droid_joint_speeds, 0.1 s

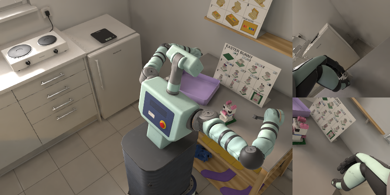R joints 98 132 -86 131 115 -56 26, 385 -415 212, -2 -1 -100, 98 18 -2, 24, tips 13 21 104, 18 57 105, 4 58 106. L joints 94 55 -104 60 111 -102 160, 612 419 28, 0 0 -100, 16 -99 0, 12, tips 13 -26 104, 18 -51 105, 4 -49 106. Torso joints 178. Base. Camera -619 -704 1298, 42 58 -70, 78 -63 -5

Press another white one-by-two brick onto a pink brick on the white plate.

[0.00, 0.00, 0.00, 0.00, 0.00, 0.00, 0.00, 0.70, 0.000, 0.000, 0.000, 0.000, 0.000, 0.000, 0.000, 0.000, 0.000, 0.35, 0.41, 0.05, 0.84, -0.20, -0.10, -0.17, 1.00, 0.000, 0.000, 0.000, 0.000, 0.000, 0.000, 0.000, 0.000, 0.000, 0.000, 0.000, 0.000, 0.00]
